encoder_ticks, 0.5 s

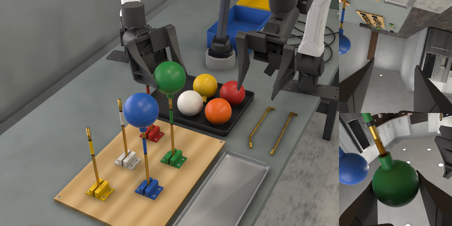R joints 30 16 108 -44 71 8, 520 35 266, 64 75 15, -76 64 8, 74. L joints 9 -6 102 18 91 1, 501 230 264, 90 -14 -41, 14 99 -1, 75. Camera 1339 393 842, -73 -32 -60, -37 93 -4
2387,2230,3279,1552,2851,2140,74,2152,1978,3205,2258,3078,2060,75

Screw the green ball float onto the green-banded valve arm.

2386,2235,3296,1519,2852,2137,69,2152,1978,3205,2258,3078,2060,75
